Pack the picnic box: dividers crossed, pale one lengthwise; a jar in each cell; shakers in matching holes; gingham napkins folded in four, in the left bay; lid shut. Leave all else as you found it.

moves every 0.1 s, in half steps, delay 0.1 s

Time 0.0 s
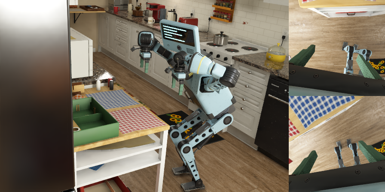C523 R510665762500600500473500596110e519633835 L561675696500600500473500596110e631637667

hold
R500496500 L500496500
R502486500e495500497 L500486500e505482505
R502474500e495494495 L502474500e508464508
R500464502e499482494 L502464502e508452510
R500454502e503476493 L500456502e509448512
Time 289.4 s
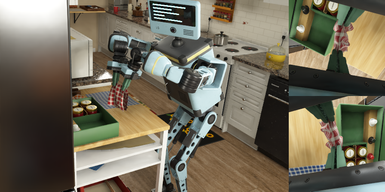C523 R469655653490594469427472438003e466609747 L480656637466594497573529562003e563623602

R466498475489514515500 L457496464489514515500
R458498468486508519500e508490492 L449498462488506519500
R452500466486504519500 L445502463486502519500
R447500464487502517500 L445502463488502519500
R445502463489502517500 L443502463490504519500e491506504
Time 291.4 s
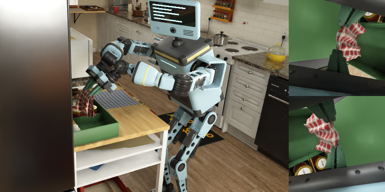C523 R432655628449568448440428464003e473617733 L441655609429568480559572536003e554630606

hold
hold
hold
hold
hold
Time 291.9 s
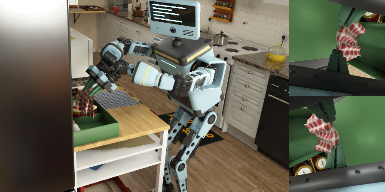C523 R432656628449569448440428464003e473617733 L441656609429568480559572536003e554630606

hold
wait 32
R498502498 L498504500
R496506499498500502500 L496506499500500502500
R495512495 L493512495498500502500
R490518494497500503500 L490516494497500505500
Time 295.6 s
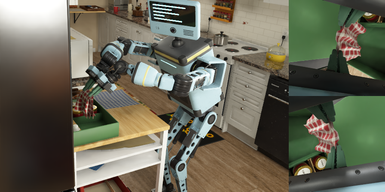C523 R431656628449568448440428464003e472617732 L441656609429568480559572536003e554631606

R488524492497498505500 L486524493497500505500
R484526491495498507500 L483528489497500507500
R481528490495500507500 L483530489497502507500
R483530489495500507500 L483530489495502507500
R485530489495500507500 L483530489495500507500
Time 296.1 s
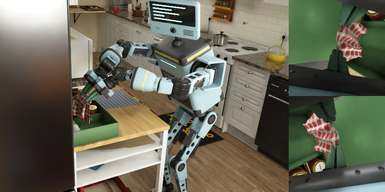C523 R427663625446564445444424466003e472622731 L437663606426564478556576533003e553635607

R483532489495500507500 L483530489495500507500
R484532491495500505500 L486532491497500507500
R487534495497500505500 L486534493
R490534494 L489536494498500502500
R493534495498500502500e507518492 L493534495497500503500
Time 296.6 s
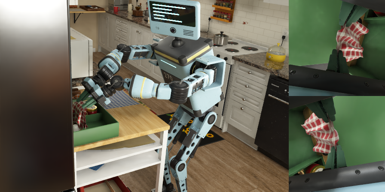C523 R423671623443559443449420469003e473629729 L433672604423559477552580531003e551641608

R495534495497500503500e507514492 L495536497499500504500
R496536499e503520493 L495534497
R505538503503500495500e502518498 L505538503503500495500
R514534509508500488500 L514534509507500486500
R524530515511500483500 L524530515510500481500
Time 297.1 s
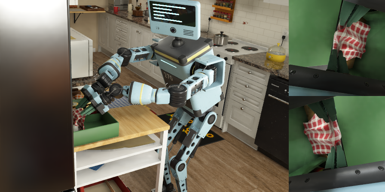C523 R422681622442558443449420470003e474634727 L432682603422558477551580531003e551646609

R529528518514500479500 L529526518512500479500
R531526518513500477500 L529526518512500479500
R528524516514500479500 L528526514512500479500
R523522513512500481500 L523522513512500479500e497492503
R519518510509500486500 L519516510509500484500e495490503
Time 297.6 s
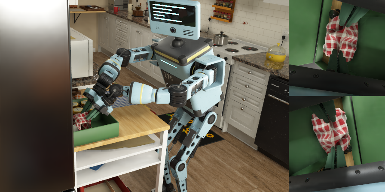C523 R430689627455574450435435461003e473635728 L439689608435574484565566539003e551646609

R512512508506500490500 L512510508506500490500
R507508505505500493500 L507508505505500493500
hold
hold
L500500500
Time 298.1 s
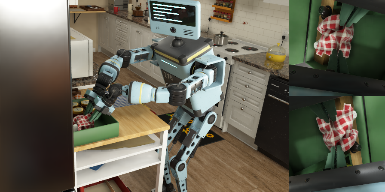C523 R433692628462581455429443458003e474636727 L442692609442581488570557542003e550645609

hold
R500500502
R502502502 L504502501502500498500
R503504503501500496500 L507504503
R510508506505500493500 L509508504505500493500
R514512509508500488500 L514514507506502489500
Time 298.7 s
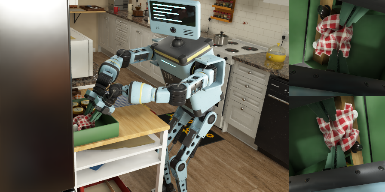C523 R433692629463582455428445457003e474636727 L443693610443582489571556543003e550645609

R519518510511500483500 L519518510509502484500
R521522514512500481500 L525522511510500481500
R528524514512500481500 L527522512512500479500
R526522515512502481500 L527522512512500479500
R524522515512502481500 L525520513512500481500
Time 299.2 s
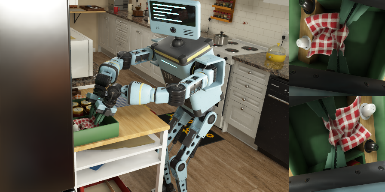C523 R439698632477590464421461453003e476639725 L449698613457590497579539547003e549646610

R526522515511500483500 L526520515511500483500
R526520515509500484500 L526520515509500484500
R526518515509500484500 L526520515509500484500
R521516514510500488500 L521518512509500486500
R517514511508500490500 L516514509508500488500
